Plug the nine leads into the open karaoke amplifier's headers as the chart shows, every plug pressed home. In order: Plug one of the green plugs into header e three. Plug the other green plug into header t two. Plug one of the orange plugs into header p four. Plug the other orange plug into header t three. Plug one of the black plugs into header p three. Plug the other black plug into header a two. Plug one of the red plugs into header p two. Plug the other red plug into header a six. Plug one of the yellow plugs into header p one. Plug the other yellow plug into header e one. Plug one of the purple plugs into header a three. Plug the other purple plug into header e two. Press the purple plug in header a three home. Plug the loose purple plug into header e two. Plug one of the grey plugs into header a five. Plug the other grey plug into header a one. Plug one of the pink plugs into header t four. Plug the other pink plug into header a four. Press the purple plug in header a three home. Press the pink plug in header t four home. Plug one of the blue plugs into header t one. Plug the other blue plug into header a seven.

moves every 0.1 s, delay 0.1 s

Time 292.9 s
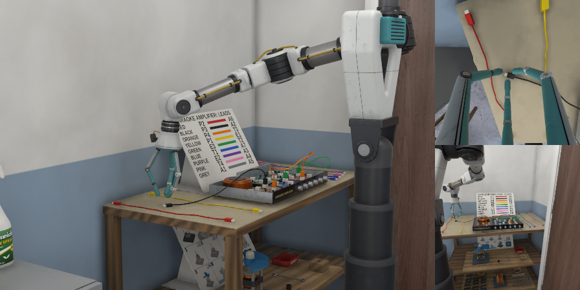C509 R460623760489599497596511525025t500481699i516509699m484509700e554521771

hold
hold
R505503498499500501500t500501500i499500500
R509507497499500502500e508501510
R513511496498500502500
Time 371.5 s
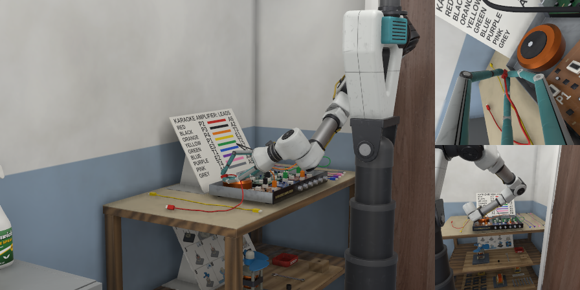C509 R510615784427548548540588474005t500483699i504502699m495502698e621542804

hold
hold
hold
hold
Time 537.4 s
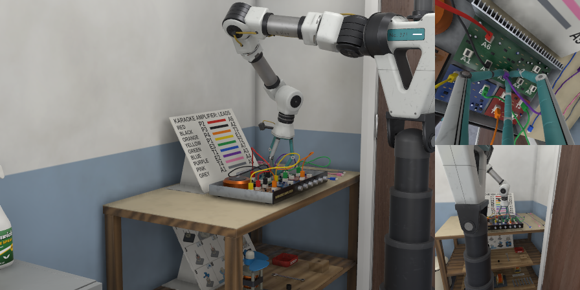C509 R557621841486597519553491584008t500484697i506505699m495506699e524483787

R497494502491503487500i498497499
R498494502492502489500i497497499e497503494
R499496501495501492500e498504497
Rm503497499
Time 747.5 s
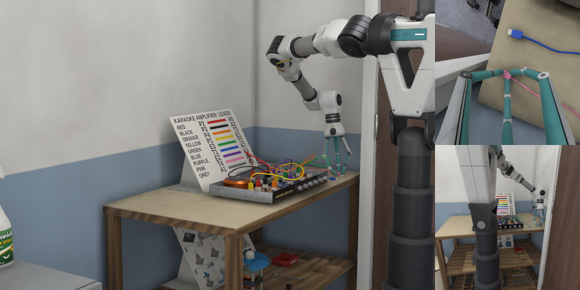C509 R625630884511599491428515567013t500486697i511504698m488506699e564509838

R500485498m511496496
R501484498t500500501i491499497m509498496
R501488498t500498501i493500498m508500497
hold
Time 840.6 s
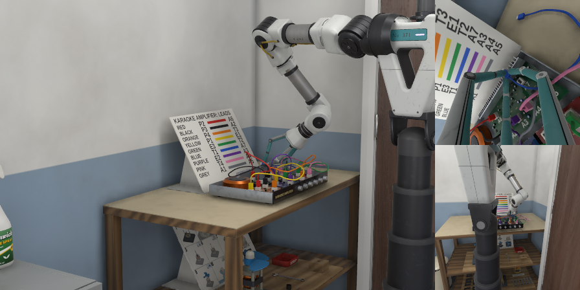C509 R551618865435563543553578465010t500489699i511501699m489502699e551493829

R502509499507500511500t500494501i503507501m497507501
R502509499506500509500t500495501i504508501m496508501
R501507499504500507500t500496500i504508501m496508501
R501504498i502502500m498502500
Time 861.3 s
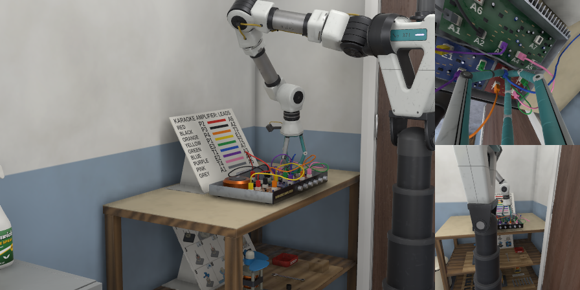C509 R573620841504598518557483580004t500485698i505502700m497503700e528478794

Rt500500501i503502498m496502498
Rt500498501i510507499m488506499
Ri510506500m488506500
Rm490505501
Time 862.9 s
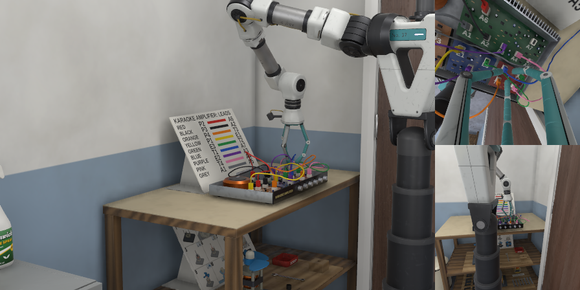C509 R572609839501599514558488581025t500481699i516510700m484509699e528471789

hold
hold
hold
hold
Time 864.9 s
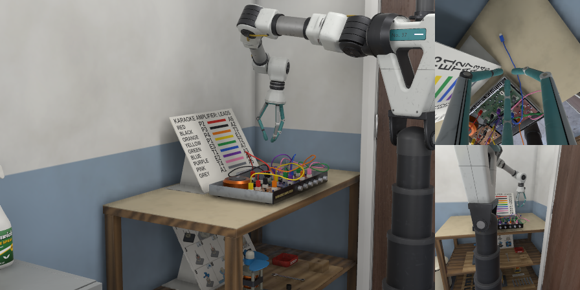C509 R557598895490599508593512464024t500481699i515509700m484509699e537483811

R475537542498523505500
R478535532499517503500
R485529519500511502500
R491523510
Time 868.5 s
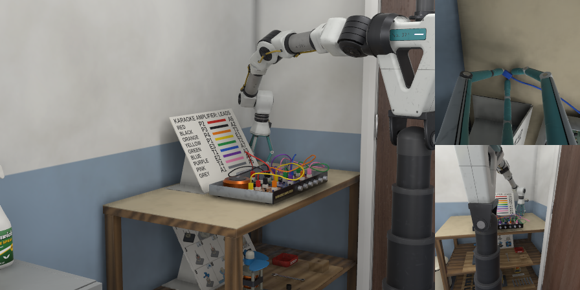C509 R544631916491599513551516415024t500481700i515509699m484509699e556505833

hold
Rt500506499
Rt500503499
Rt500505498i495497498m504498498
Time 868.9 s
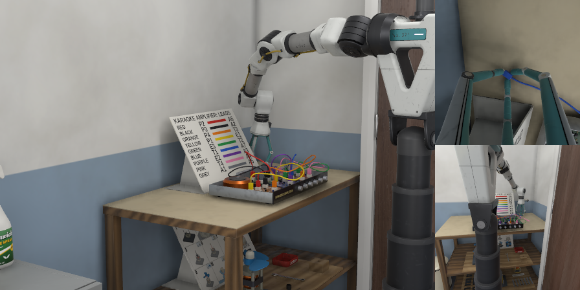C509 R544631917491599513551516415018t500483700i513508699m487507699e556505833

hold
Rt500505499m504498499
hold
hold
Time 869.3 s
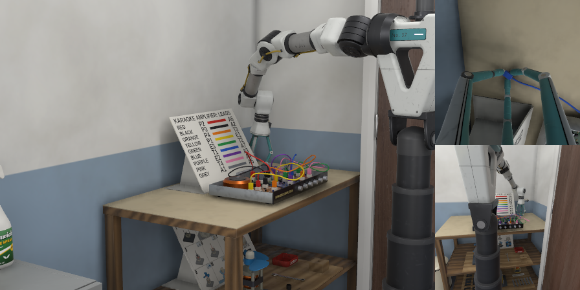C509 R544631917491599513551516415016t500484699i512507699m488507699e556505833

Rt500502499i498499499m502499499
R502498496t500500499i499500500m500500499
Rt500499500i501500500m499501500
Rt500498500i501501500m498501500
R502496497i501501500
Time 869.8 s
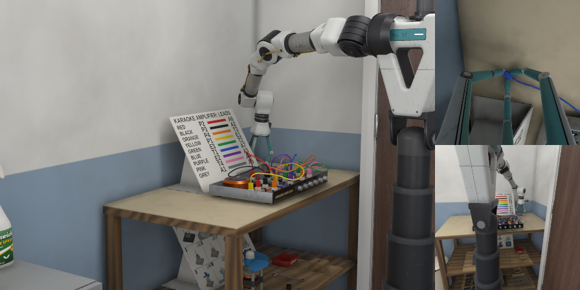C509 R544631916491599513551516415018t500483699i513507699m487507699e556505833

R503494497i501501500
R503491496t500501500i500501500
R503490496
R502490496i501501500
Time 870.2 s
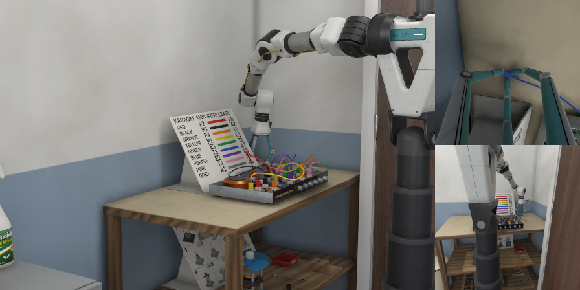C509 R545630916491599513551516415021t500482699i514508699m486508699e556504833

Rm499501500
Rm499501501
Rm499501501
hold
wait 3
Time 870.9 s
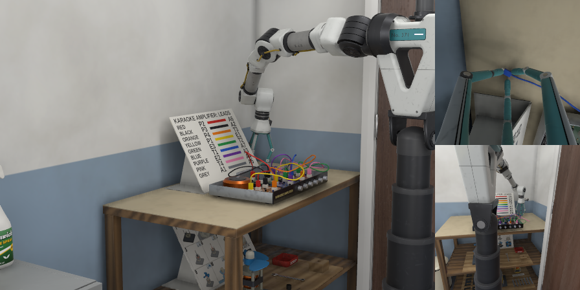C509 R545628916491599513551516415022t500483699i515509699m485509700e554503832

hold
hold
R502497496
R502496495
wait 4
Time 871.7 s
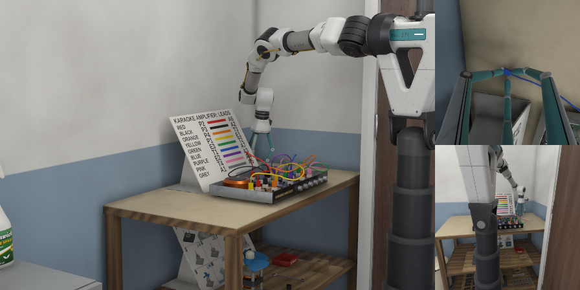C509 R545628915491599513551516415022t500483699i515509699m485509700e554502831

R502499497499494500500
R503500496500489500500
R503503497500489500500
R503504497
R502504497
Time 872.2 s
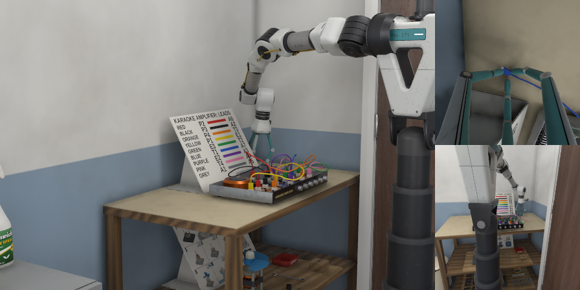C509 R545628915490599512558516420022t500483699i515509699m485509700e554503832

R502504497
hold
R502501497t500499501
hold
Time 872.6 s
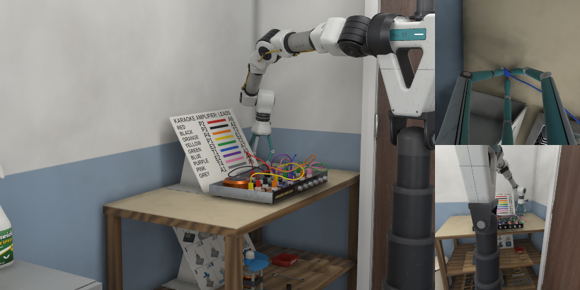C509 R545630915490599512559516421022t500483699i515509699m485509700e555504832

hold
hold
R502498497t500498501
R502496497499501500500
R502495499499503500500
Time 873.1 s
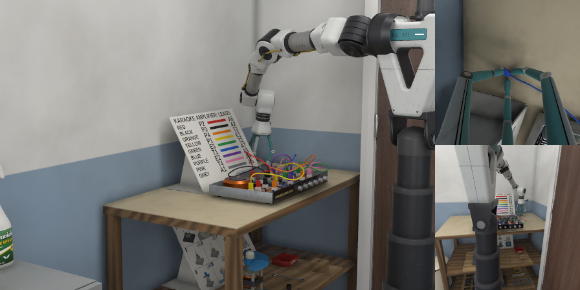C509 R545630915490599512559516421022t500483699i515509699m485509700e555504833

R501496500499505500500
R501498500
R501500499
R501501498t500501500
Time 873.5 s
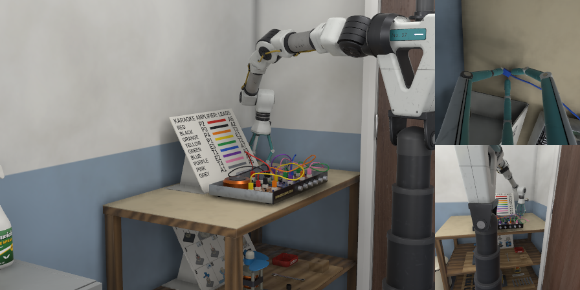C509 R545630915490599512556515419023t500481700i515509699m485509700e556504833

R502501498
R502501497t500501499
hold
R502500497
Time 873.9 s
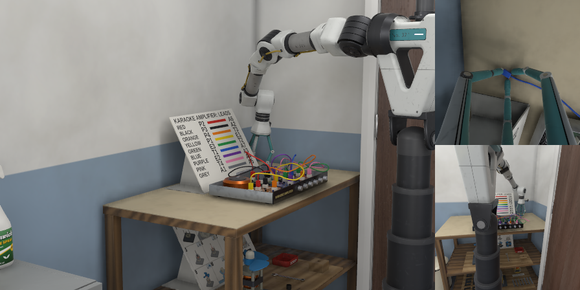C509 R545630916490599512556516418023t500481700i515509699m485509700e556504833

hold
Rt500502500
hold
hold
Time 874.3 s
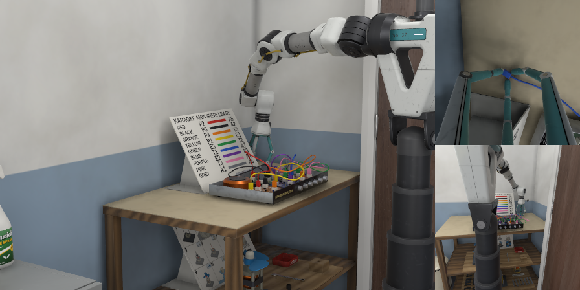C509 R545630916490599512556516419023t500481699i515509699m485509700e556504833

hold
Rt500503500
Rt500501500
Rt500501500i497498501m504497500
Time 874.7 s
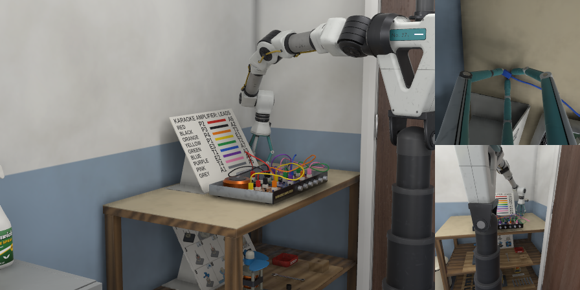C509 R545631916490599512556516419023t500481700i515509699m485509700e556504833

Rt500500499
Rt500500499i496498500m504498500
R502499497t500504499i496498498m503499498
Rt500506499i496498498m504498498
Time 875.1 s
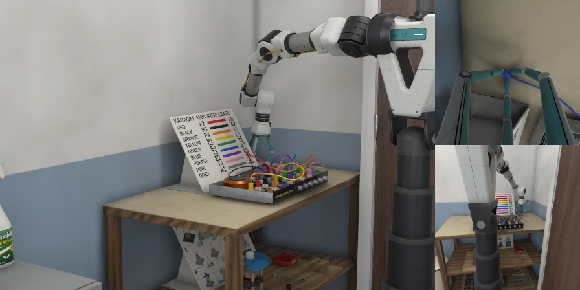C509 R545631916490599512556516418020t500480699i513507700m488506700e556504833

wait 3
Rt500504499i496499499
hold
hold
R502496496t500506499i494497498m505497498
R502492496t500509497i490495496m510494496
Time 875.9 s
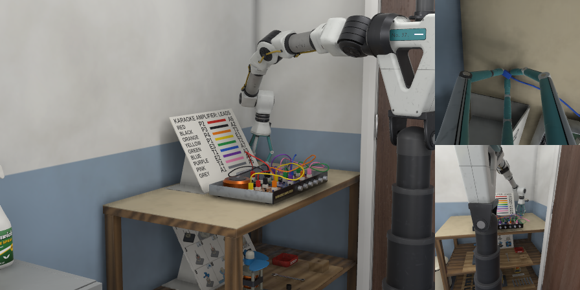C509 R545631916490599512556516418018t500482699i513507699m489506699e556505833

R502488496t500510497i489495496
R502485497t500507498i489495496m511494496
R502484498t500504499i489495496
R501484498
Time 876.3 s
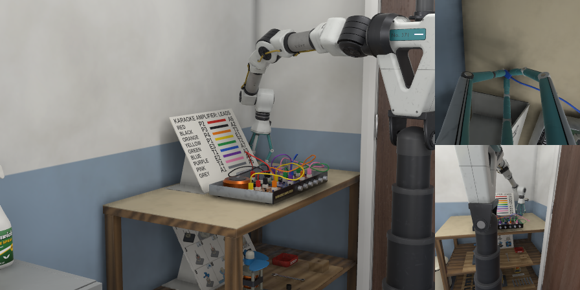C509 R545628916490599512556515418012t500488697i512505698m489504698e555503832

R501487498m510497497
hold
hold
R502497497
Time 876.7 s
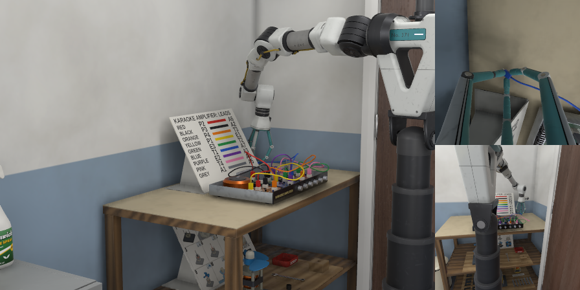C509 R545625916490599512556515418012t500488697i512505698m489504698e553502831

Rm510496496
hold
Ri489496496
R505494496
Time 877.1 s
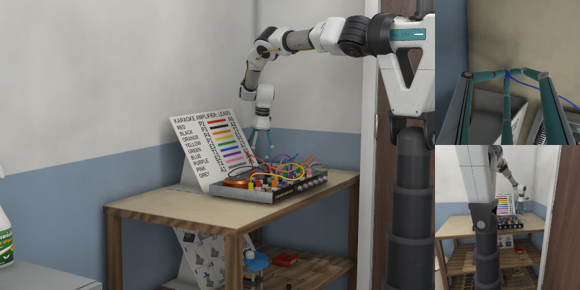C509 R545625916490599512556515418012t500488697i512505698m489504698e553501831

R512488493501498500500m510497497
R522481488501496501500
R532476482502493502500
R540471477502491502500
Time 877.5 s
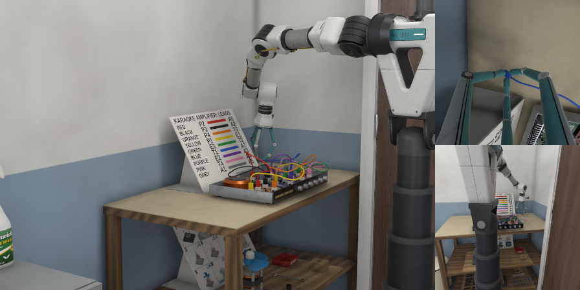C509 R548621914490599513558516420012t500488697i512505698m489504698e551499829

R544466472503489503500i490497497
R538463465504488504500
R528463456506487505500
R512468447507486506500m509496497e479472471
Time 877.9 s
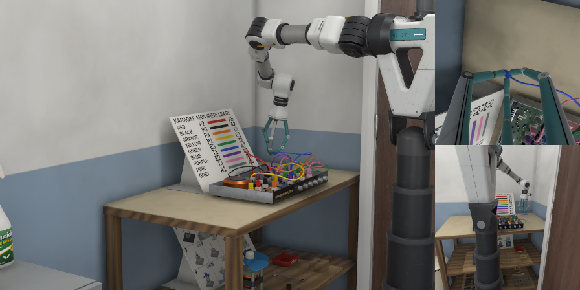C509 R561611905484598515566522428012t500488697i512505699m489504698e545493823

R499474442507486507500
R489481439507487508500
R485488438508488509500
R483498438509490511500
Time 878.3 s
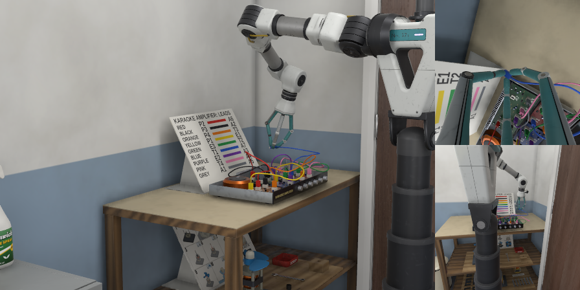C509 R560603887474594521574533441012t500488697i512505699m489504698e537483812

R483511440509492514500
R485523449508495514500
R489531463506497511500
R493531478504498507500
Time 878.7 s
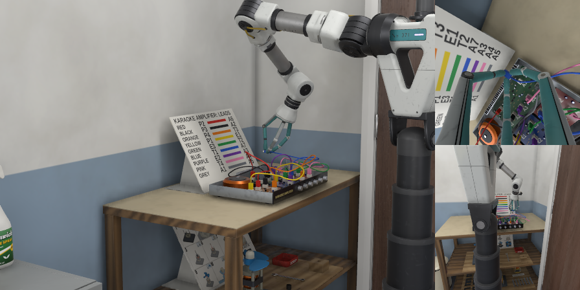C509 R553606869459587528572549451012t500488697i512505699m489504698e535478807

R497527489
R499519495
R501510498
R501504499
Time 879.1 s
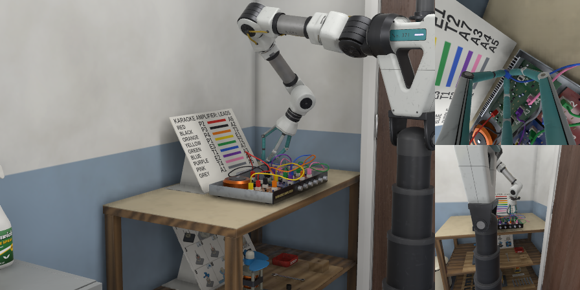C509 R551615865455585530571553454012t500488697i512505699m489504698e538482812

hold
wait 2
Rm510497497
hold
hold
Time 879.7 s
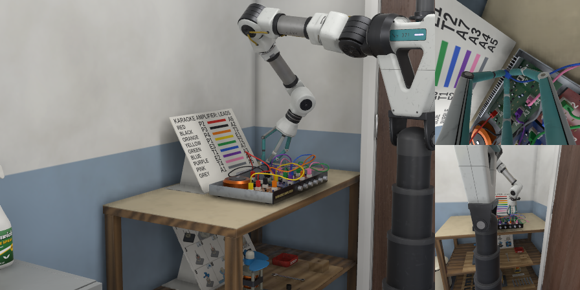C509 R551616865455585529571553454012t500488697i512505699m489504698e538483813

hold
hold
R501499500
hold
R501499501
R501499500
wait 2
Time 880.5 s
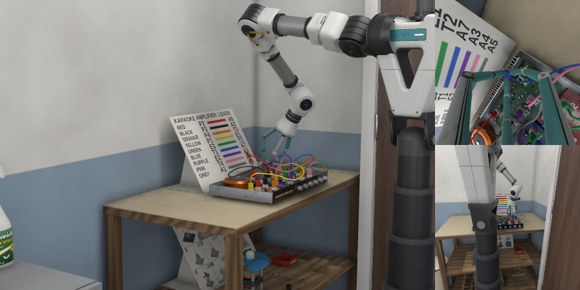C509 R551616866455585529571553454012t500488697i512505699m489504698e538483813

R502501499501501501500t500503499i491498497m508497497
R503504499502501502500t500501500i492499498m507498498
R503505498503501505500i494499498m506499498
R503505498505501509500t500500501i495500499m505499499
R504505498507500512500t500499501i496499499m504500499
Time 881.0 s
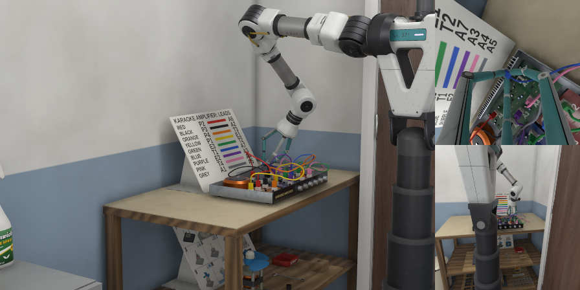C509 R551617866454583531569555454012t500487698i512505699m489504699e539484815

R504507498509500514500
R504508498510500515500i496500499m503501499
R503508498510500516500i497501500m502502500
R503509498510500516500i499501500m501501501
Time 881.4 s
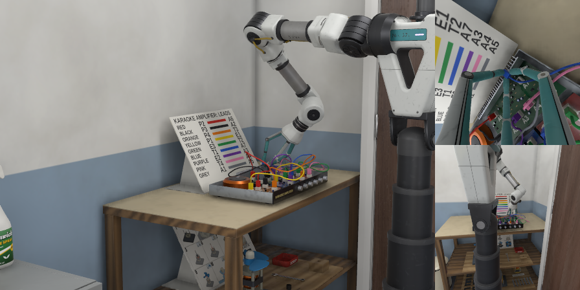C509 R551618865443573538561568459014t500485699i512504699m489502698e544490822

R503509498510500516500t500501500i501501500m499502501
R503508499510500515500t500500499m498503501
R503507499508500513500
R502506499506500509500t500502499
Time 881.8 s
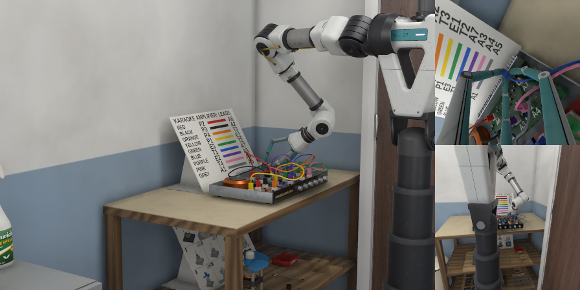C509 R552619865432557545548582468017t500482699i514505699m489500697e553501831

hold
Rt500505499
Rt500506499
Rt500507499i501501500
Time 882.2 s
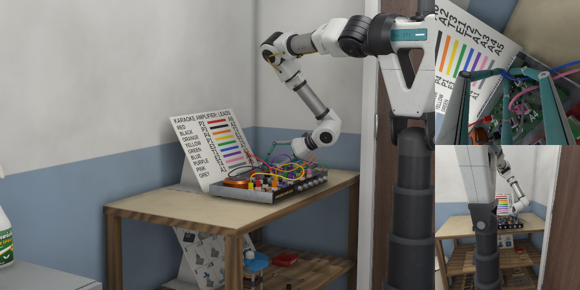C509 R552620865428549548541587473019t500480699i513505699m487504698e558506835

Rt500507499
Rt500508498
Rt500508498
Rt500509498i500501500
Rt500509498
R500501500500500501500t500510497
hold
R501502499t500501500i496500501m503501501
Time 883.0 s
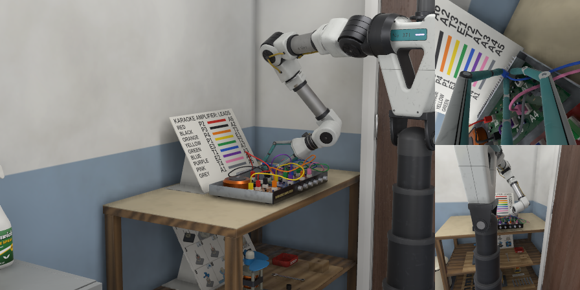C509 R552620865427549548540587473019t500482699i514506699m487504698e559507835

Rt500499500m503501501
Rm503500501
Rt500501500i495498500m504499500
Rt500501500i495498500m504498500
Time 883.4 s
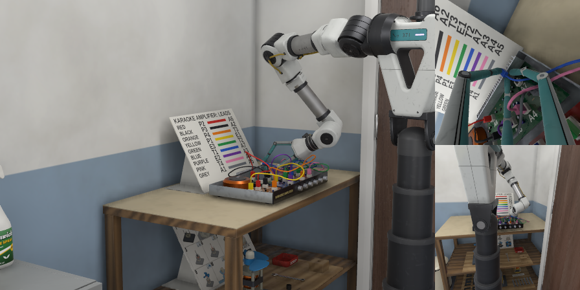C509 R552620865427548548540588473017t500478700i511505700m490505699e559507835

Rt500501500i495498500m504498500
Ri495498500m504498500
Ri495497500m504498500
Ri495497500m504498500
